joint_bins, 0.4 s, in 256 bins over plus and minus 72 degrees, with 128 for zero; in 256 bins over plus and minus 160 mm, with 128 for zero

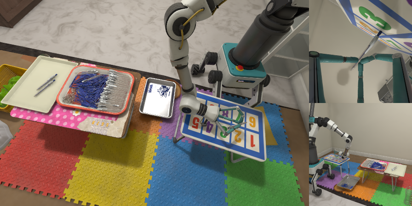R joints 43 54 -94 80 21 59 -83, 444 -114 96, 28 96 -4, -96 28 0, 4, tips 0 -13 166, 4 4 167, -5 3 168. Torso joints 81. Base. Camera 676 -580 709, -46 3 -89, -5 100 6

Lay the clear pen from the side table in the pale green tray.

132 151 135 163 124 91 130 0 128 128 128 128 128 128 128 128 128 128 128 128 128
